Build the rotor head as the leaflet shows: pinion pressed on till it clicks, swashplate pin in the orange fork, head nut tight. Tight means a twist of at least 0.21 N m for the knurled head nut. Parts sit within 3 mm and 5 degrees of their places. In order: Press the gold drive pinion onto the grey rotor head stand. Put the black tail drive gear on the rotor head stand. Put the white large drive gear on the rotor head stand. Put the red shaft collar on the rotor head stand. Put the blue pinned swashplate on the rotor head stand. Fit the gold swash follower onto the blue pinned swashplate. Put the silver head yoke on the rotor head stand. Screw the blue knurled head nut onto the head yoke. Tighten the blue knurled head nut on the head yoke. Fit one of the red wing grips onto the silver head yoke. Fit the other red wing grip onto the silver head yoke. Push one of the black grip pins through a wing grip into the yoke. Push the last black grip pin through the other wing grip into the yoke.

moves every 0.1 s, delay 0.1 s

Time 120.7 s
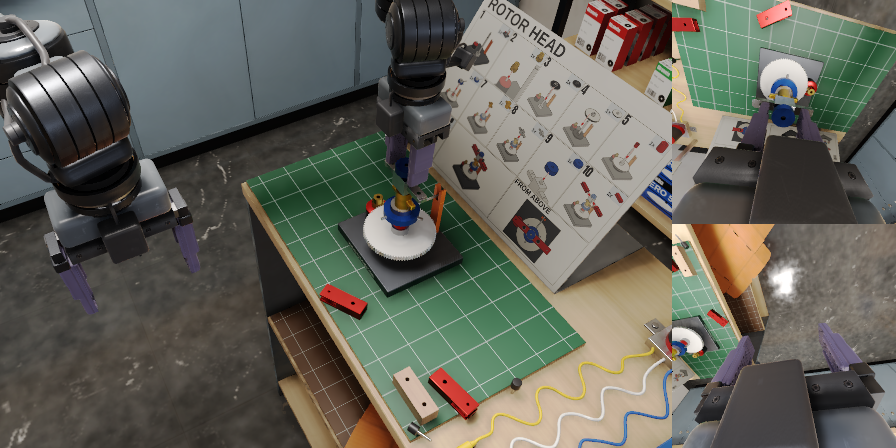C549 R449628339500600500412500452094e384583401 L523650402500600500435500576042e495576486

hold
hold
hold
hold
L500500500500500500490
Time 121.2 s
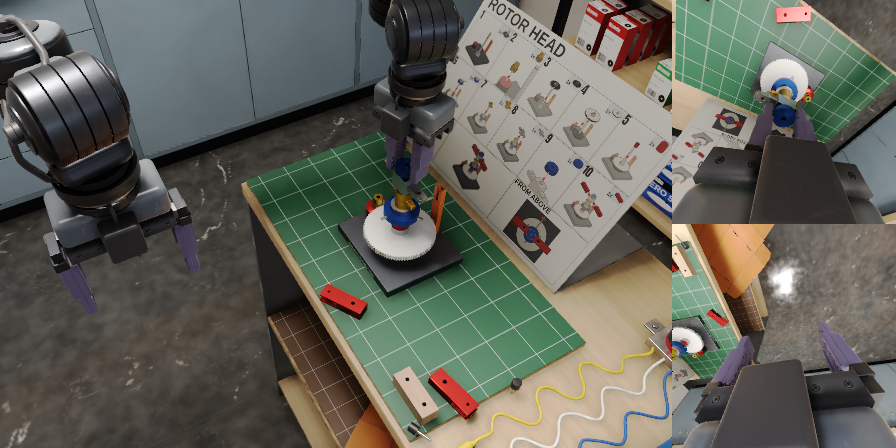C549 R449628339500600500412500452094e384583401 L522650402500600500428500569031e496576486

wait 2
L500500500500510500500
L500500500500520500500
L500500500500523500500
L500500500500522500500
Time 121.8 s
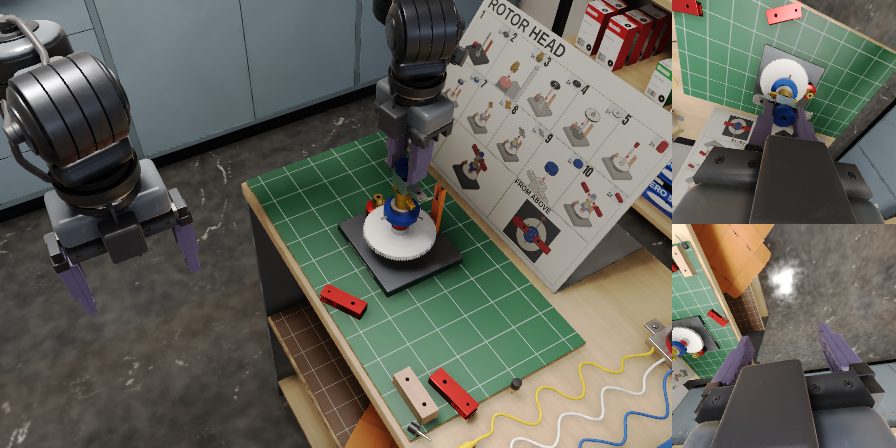C549 R449628339500600500412500452094e384583401 L522650402500600500446500584030e496576486

L500500500500516500500
L500500500500496500500
hold
hold
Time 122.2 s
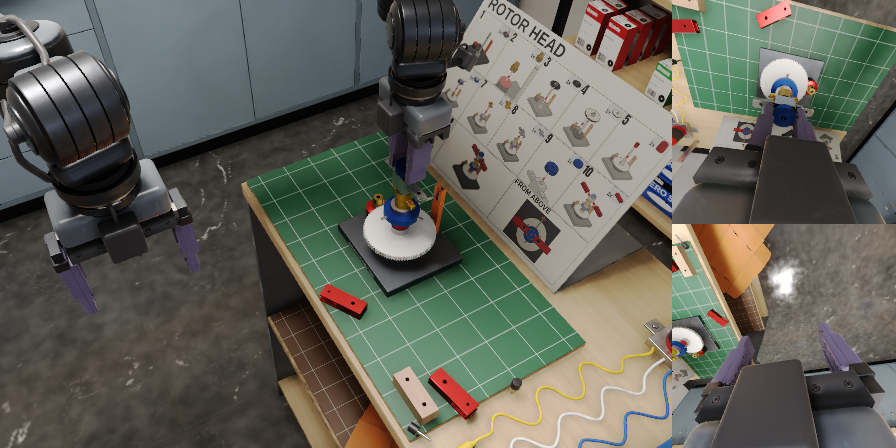C549 R449628339500600500412500452094e384583401 L523650402500600500450500587030e496576486

hold
hold
L500500500500506500500
L500500500500514500500
L500500500500518500500
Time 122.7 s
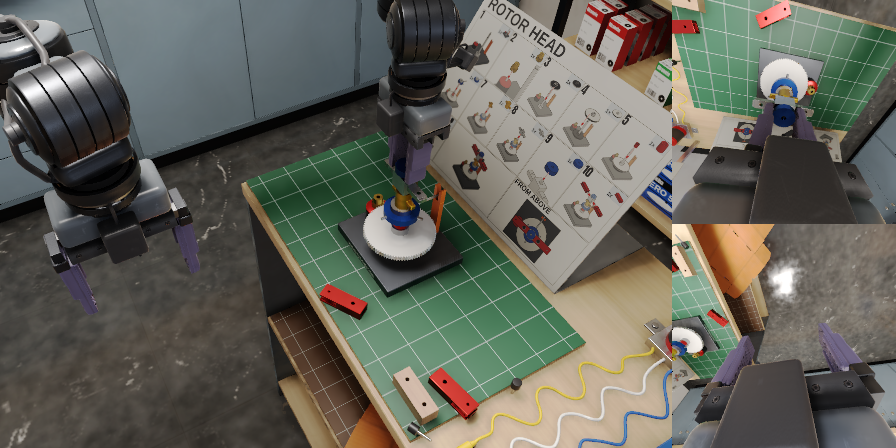C549 R449628339500600500412500452094e384583401 L522650402500600500458500591031e497576486

L500500500500517500500
L500500500500511500500
hold
hold
